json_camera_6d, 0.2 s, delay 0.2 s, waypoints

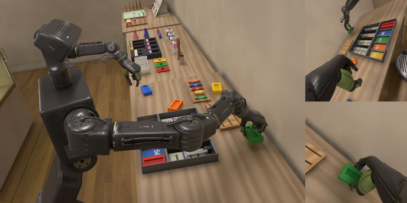R 427 130 1137, 14 84 52, 97 -21 9, 47, tips 14 16 124, 24 78 125, 6 78 125, -10 42 57, -22 41 51. L -101 -95 1424, 12 84 52, -86 -17 48, 14, tips 15 -26 124, 16 -68 125, 6 -43 74, -10 -41 66, -21 -39 60. Base. Camera 847, -12 -84 -53
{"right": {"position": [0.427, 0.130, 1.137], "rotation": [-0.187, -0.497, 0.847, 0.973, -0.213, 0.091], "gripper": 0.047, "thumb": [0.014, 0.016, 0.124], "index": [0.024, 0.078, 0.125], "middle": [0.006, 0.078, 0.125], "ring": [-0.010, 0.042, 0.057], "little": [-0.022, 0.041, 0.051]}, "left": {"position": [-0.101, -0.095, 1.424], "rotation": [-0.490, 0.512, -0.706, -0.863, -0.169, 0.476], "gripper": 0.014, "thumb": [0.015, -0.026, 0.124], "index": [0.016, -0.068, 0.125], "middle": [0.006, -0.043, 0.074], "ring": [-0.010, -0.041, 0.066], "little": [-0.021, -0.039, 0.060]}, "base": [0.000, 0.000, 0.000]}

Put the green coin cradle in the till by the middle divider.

{"right": {"position": [0.350, 0.115, 1.142], "rotation": [-0.419, -0.434, 0.797, 0.898, -0.326, 0.294], "gripper": 0.033, "thumb": [0.018, 0.059, 0.109], "index": [0.022, 0.055, 0.120], "middle": [0.005, 0.057, 0.118], "ring": [-0.010, 0.041, 0.057], "little": [-0.021, 0.041, 0.051]}, "left": {"position": [-0.102, -0.095, 1.424], "rotation": [-0.490, 0.513, -0.705, -0.863, -0.170, 0.476], "gripper": 0.015, "thumb": [0.015, -0.026, 0.124], "index": [0.015, -0.067, 0.125], "middle": [0.006, -0.044, 0.074], "ring": [-0.010, -0.041, 0.066], "little": [-0.022, -0.039, 0.059]}, "base": [0.000, 0.001, 0.000]}
